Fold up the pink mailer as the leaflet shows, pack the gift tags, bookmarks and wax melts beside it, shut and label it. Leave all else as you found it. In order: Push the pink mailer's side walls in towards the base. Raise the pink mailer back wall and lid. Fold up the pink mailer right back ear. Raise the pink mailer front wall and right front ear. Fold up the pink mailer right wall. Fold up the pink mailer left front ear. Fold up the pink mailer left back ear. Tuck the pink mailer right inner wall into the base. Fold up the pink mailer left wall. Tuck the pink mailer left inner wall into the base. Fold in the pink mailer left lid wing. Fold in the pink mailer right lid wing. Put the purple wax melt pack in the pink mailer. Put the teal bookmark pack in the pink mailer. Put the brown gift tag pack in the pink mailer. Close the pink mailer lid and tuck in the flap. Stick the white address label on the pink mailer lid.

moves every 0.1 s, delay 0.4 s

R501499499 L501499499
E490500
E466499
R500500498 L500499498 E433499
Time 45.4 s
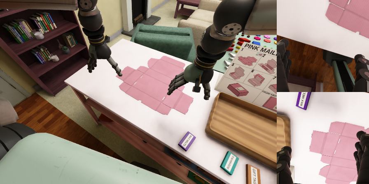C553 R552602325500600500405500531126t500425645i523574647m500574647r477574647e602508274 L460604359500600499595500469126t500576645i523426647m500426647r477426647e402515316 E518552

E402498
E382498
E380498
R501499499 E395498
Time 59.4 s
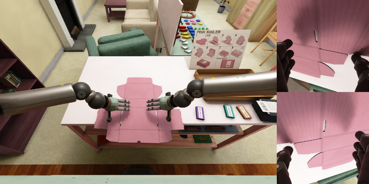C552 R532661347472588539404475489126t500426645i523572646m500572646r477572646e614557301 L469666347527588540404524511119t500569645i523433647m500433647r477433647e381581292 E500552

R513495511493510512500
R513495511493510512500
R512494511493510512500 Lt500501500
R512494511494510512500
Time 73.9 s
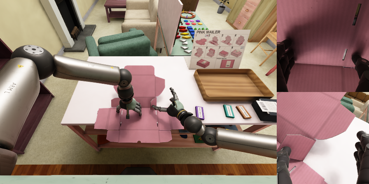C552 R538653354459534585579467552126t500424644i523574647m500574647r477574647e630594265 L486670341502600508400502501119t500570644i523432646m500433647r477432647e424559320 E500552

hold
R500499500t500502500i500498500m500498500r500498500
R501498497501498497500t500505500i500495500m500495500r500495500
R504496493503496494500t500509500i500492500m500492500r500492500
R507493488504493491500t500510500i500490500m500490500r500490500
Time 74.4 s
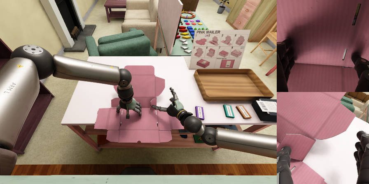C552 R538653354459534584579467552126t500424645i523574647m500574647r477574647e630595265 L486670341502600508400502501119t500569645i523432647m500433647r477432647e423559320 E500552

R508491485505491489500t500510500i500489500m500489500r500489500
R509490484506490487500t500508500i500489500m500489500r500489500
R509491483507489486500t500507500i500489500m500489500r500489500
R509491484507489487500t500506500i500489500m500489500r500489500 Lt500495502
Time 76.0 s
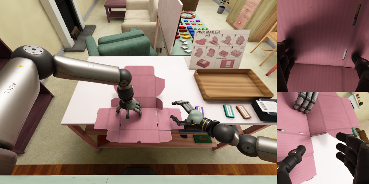C552 R550646331435536567515420558061t500456645i523535647m500535647r477535647e643571247 L486670341502600508400502501119t500570645i523432646m500433647r477432647e423559320 E500552

R507502483507486492500t500508499i500497499m500497499r500497499 Lt500494502
R505505483508486492500t500503500i500501500m500501500r500501500
R503510482508486493500
R500521478509486494500
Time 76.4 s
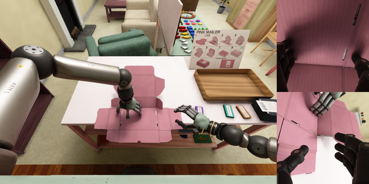C552 R553647323427538557493413549051t500462645i523531646m500531646r477531646e644566243 L486670341502600508400502501119t500570645i523432646m500433647r477432647e423559320 E500552

R498530475511487496500
R497533475511487497500i500501500m500501500r500501500 Li500508503
R495533475511488497500
R490529478510489498500e495519514
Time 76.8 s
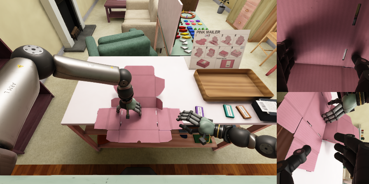C552 R556650315421541546474410535047t500466644i523531646m500531646r477531646e645563241 L486670341502600508400502501119t500570645i523432646m500433647r477432647e423559320 E500552

R483524483508491498500e494519514
R472513492505495498500e494517513
R463506496
R459502500501500499500
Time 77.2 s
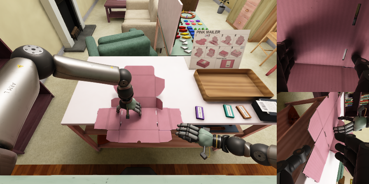C552 R555661305416539537465408516049t500466645i523532647m500532647r477532647e644570244 L486670341502600508400502501119t500569645i523432646m500433647r477432647e423559320 E500552

R459502500
R458501500501499500500 Lt500494502
R461500500501499499500
R468495499501500498500 Li500509503
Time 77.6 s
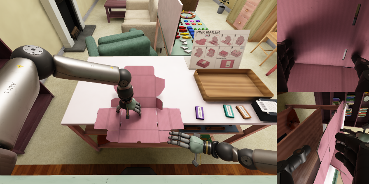C552 R543670299413537532462408502049t500466645i523533647m500533647r477533647e641578250 L485670341502600508400502501119t500570645i523432647m500433647r477432647e423559320 E500552

R477488499500500497500
R488480500500499496500 Lt500493502
R495475501500499496500 Li500509502
R498473504
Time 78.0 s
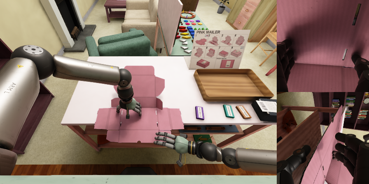C552 R526671299413537532461408500049t500466645i523533647m500533647r477533647e636587256 L486670341502600508400502501119t500569645i523432647m500433647r477432647e423559320 E500552

R499473508
R499475512
R499477516t500504500
R499481521t500506500
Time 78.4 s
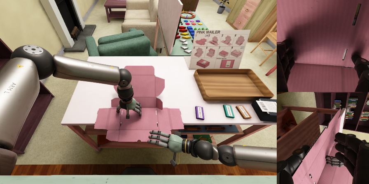C552 R520664298415542531456410500051t500464645i523533647m500533647r477533647e637585256 L486670341502600508400502501119t500570645i523432647m500433647r477432647e423559320 E500552

R499487524 Li500510503
R500492528t500508499e497497513
R500496529t500508499 L498513497501500501500
R499502528t500508499
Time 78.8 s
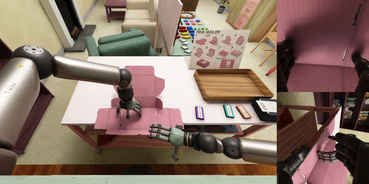C552 R520653303415542531456410500054t500461645i523533647m500533647r477533647e639580256 L486670341502600508400502501119t500570645i523432646m500433647r477432647e423559320 E500552

R499507527 Li500510504
R500509523 Lt500492502
R500509516
R500507509t500499500
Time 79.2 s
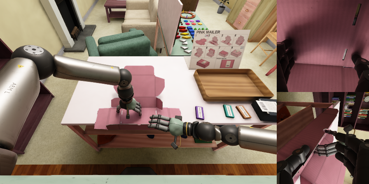C552 R520649313414542531456410500051t500464645i523533647m500533647r477533647e638579260 L486670341502600508400502501119t500570645i523432646m500433647r477432647e424559320 E500552

Rt500497500
Rt500496500 Li500511503
Rt500495501
R501502499t500494501
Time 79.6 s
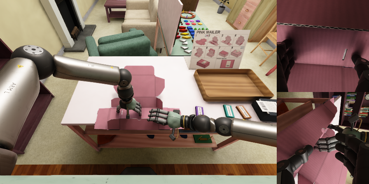C552 R520652322414541531456410500044t500471644i523533647m500533647r477533647e636581265 L486670341502600508400502501119t500569645i523432647m500433647r477432647e423559320 E500552

R504500491500500497500t500494501
R509500480499499494500t500493501
R517502472499499492500
R526507471499499492500t500494501
R533509481499498494500 Lt500491503
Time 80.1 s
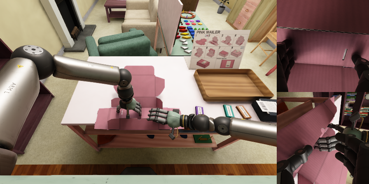C552 R520652323414541531456410500045t500470644i523533647m500533647r477533647e636581265 L486670341502600508400502501119t500570645i523432647m500433647r477432647e423559320 E500552

R535509493499497495500
R522505508498496496500
R506500519496494497500
R495496524495494498500t500501500
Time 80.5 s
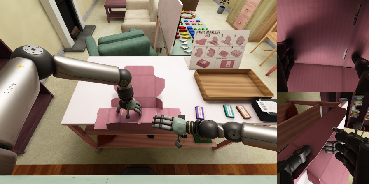C552 R527653312419550530447415500051t500465645i523533647m500533647r477533647e640575257 L486670341502600508400502501119t500570645i523432647m500433647r477432647e423559320 E500552

R489495523495494499500 Li500511502
R484495519495493500500t500502499e489505530
R481495515495493501500
R478495509495493501500t500503499
